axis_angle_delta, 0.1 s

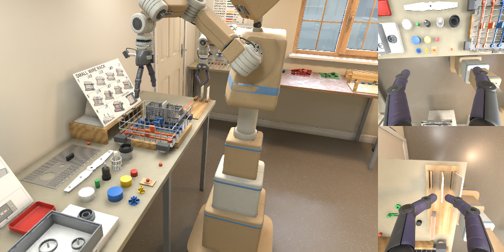R 394 -559 148, 0 1 -100, -100 0 0, 15, tips 0 -16 146, 0 15 147. L 370 420 397, 0 0 -100, 0 -100 0, 126, tips 0 75 146, 0 -74 147. Base. Camera -75 1329 725, 25 -87 -43, -95 -30 3

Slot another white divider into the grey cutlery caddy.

right position: 0.0 -0.2 -0.6; rotation: -0.37 -0.59 0.72 0.5; thumb: 0.0 0.0 0.0; index: 0.0 0.1 0.0
left position: 0.0 0.0 0.0; rotation: -0.95 -0.31 -0.05 0.1
base: 0.0 0.0 0.0
